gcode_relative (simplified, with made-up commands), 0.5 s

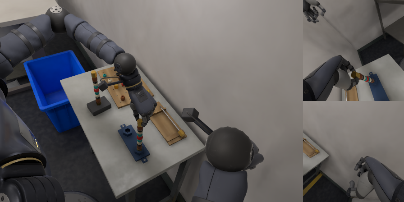R 478 -391 385, 0 0 -100, 100 0 0, 21, tips 16 22 106, 17 73 107, 6 44 74, -10 40 66, -22 39 59. L 461 -65 223, 2 2 -100, -4 100 2, 6, tips 16 -32 124, 16 -63 125, 6 -44 64, -10 -41 57, -22 -41 51. Base. Camera 143 -465 895, 45 50 -74, 78 -62 6

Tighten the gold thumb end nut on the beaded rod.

T1 G91 G1 X0.0 Y0.0 Z0.0 A0.0 B0.0 C0.0 S21.1
T2 G91 G1 X-0.7 Y-0.9 Z0.0 A1.2 B1.0 C-50.0 S0.0
T2 M100 (middle) 0.1 -1.0 -0.6
T2 M100 (ring) -0.5 -2.7 -2.0
T2 M100 (little) -0.3 -1.0 -0.7
